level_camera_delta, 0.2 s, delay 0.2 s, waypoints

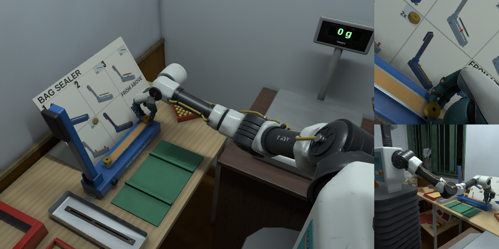R -143 781 850, 0 100 0, -89 0 45, 16, tips 12 31 124, 24 63 125, 5 61 125, -10 43 56, -22 42 51. Base. Camera 1722, 0 69 72, 100 0 0

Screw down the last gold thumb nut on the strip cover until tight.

R500500501500501500521t501487500i500514500m500513500r500499502l500499502 B500500500
